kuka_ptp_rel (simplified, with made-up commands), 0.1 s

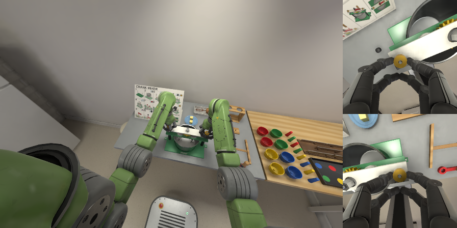R joints -10 -7 82 32 130 135 -121, 529 -119 185, 0 0 -100, -16 -99 0, 24, tips 18 -20 146, 18 20 146, -18 8 142, -18 -8 142. L joints -8 -9 84 30 49 -133 121, 529 136 186, 0 0 -100, -45 -90 0, 24, tips 19 20 146, 18 -19 146, -18 -7 141, -18 5 141. Torso joints 819. Base. Camera 110 17 823, 64 14 -75, 22 -98 0

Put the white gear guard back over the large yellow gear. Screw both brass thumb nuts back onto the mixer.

R: PTP_REL {A1 -0.27, A2 1.10, A3 -2.38, A4 2.05, A5 -1.00, A6 1.45, A7 11.11}
R: GRIP(9.4)
R: SET_thumb({thumb_x 0.0, thumb_y 1.0, thumb_z -0.2})
R: SET_index({index_x 0.0, index_y -2.2, index_z -0.5})
R: SET_middle({middle_x 0.0, middle_y -1.3, middle_z 0.1})
L: PTP_REL {A1 0.44, A2 1.06, A3 -1.96, A4 1.50, A5 0.91, A6 -0.96, A7 -11.72}
L: GRIP(8.3)
